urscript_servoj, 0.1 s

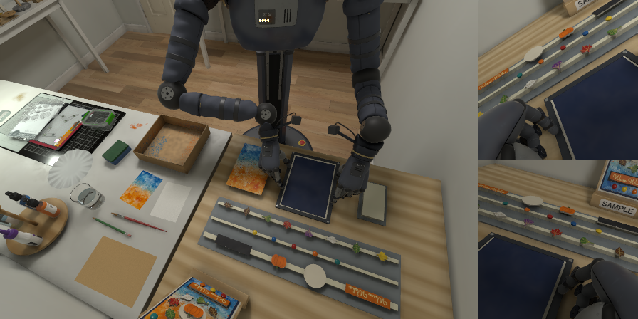R joints 47 22 -93 104 2 -71 121, 462 45 16, 12 43 -90, 96 -26 0, 50, tips 17 1 125, 15 91 126, 6 43 73, -10 41 64, -21 39 58. L joints 5 19 -7 104 30 -68 -1, 506 208 16, -3 -14 -99, -97 26 0, 51, tips 16 -1 125, 15 -91 126, 6 -44 73, -10 -40 65, -21 -39 58. Torso joints 716. Base. Camera 851 1 705, -54 -15 -83, -10 99 -11
servoj([0.8238, 0.3768, -1.6272, 1.8080, 0.0341, -1.2441, 2.1172]) # right
rq_move(121) # right
set_thumb([0.017, 0.001, 0.125]) # right
set_index([0.015, 0.091, 0.126]) # right
set_middle([0.006, 0.043, 0.073]) # right
set_ring([-0.010, 0.041, 0.064]) # right
set_little([-0.021, 0.039, 0.058]) # right
servoj([0.0870, 0.3336, -0.1275, 1.8067, 0.5166, -1.1951, -0.0243]) # left
rq_move(119) # left
set_thumb([0.016, -0.001, 0.125]) # left
set_index([0.015, -0.091, 0.126]) # left
set_middle([0.006, -0.044, 0.073]) # left
set_ring([-0.010, -0.040, 0.065]) # left
set_little([-0.021, -0.039, 0.058]) # left
set_torso([0.716])
set_base([0.000, 0.000, 0.0000])

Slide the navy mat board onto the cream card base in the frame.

servoj([0.8204, 0.3861, -1.6288, 1.8161, 0.0276, -1.2475, 2.1166]) # right
rq_move(88) # right
set_thumb([0.015, -0.008, 0.125]) # right
set_index([0.015, 0.101, 0.126]) # right
set_middle([0.006, 0.044, 0.074]) # right
set_ring([-0.010, 0.041, 0.066]) # right
set_little([-0.021, 0.039, 0.059]) # right
servoj([0.0878, 0.3432, -0.1200, 1.8044, 0.5302, -1.1937, -0.0324]) # left
rq_move(87) # left
set_thumb([0.015, 0.008, 0.125]) # left
set_index([0.015, -0.101, 0.125]) # left
set_middle([0.006, -0.044, 0.075]) # left
set_ring([-0.010, -0.040, 0.066]) # left
set_little([-0.021, -0.039, 0.059]) # left
